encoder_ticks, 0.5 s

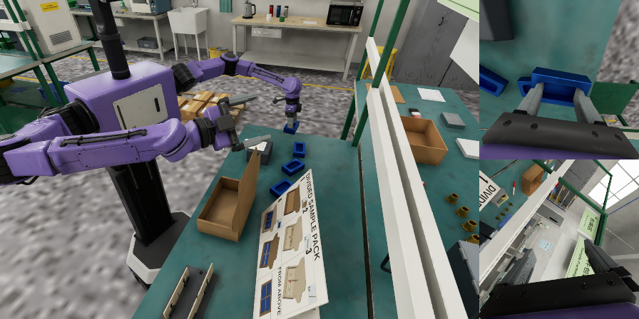R joints 112 40 77 92 17 -16 -35, 624 13 515, 44 90 1, -62 30 72, 94. L joints 138 92 29 77 -64 -83 23, 429 650 121, 12 3 -99, -22 97 0, 59. Torso joints 797. Base. Camera 916 -433 820, -48 61 -63, 79 61 0
3326,2506,2926,3091,2240,1861,1648,94,3619,3090,2381,2925,1318,1101,2307,59,797,0,0,2048

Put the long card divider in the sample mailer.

3299,2475,2887,2947,1917,1338,1581,94,3623,3095,2386,2929,1314,1092,2313,69,797,0,0,2048
